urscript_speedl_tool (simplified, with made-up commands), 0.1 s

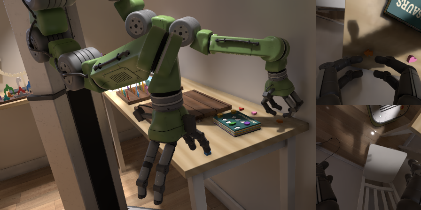R -10 334 503, 0 100 0, 59 0 81, 126, tips 19 -94 133, 18 94 134, -18 95 134, -18 -94 134. L 387 448 956, 15 98 12, -62 0 78, 24, tips 19 20 131, 18 -20 131, -18 -20 130, -18 20 131. Base. Camera 454, -5 34 94, 99 16 0

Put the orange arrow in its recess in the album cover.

right: speedl(in_tool([0.000, 0.000, 0.000, 0.00, 0.00, 0.00]), a=5)
right: rq_move(0)
right: set_thumb([0.000, 0.000, 0.000])
right: set_index([0.000, 0.000, 0.000])
right: set_middle([0.000, 0.000, 0.000])
right: set_ring([0.000, 0.000, 0.000])
left: speedl(in_tool([0.023, -0.006, 0.074, 0.04, 0.00, 0.26]), a=5)
left: rq_move(206)
left: set_thumb([0.000, 0.000, 0.000])
left: set_index([0.000, 0.000, 0.000])
left: set_middle([0.000, 0.000, 0.000])
left: set_ring([0.000, 0.000, 0.000])
set_base([0.000, 0.000, 0.00])
